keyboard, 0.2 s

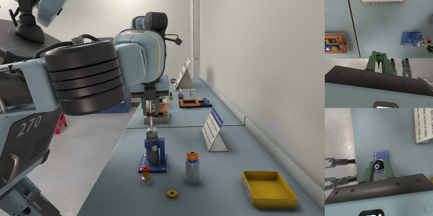R -46 195 739, -3 89 45, 100 0 8, 26. L -21 111 963, -1 100 0, -28 0 -96, 16. Base. Camera 386, -1 25 97, 100 4 0

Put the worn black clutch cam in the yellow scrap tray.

R> r33 x26 L> x16
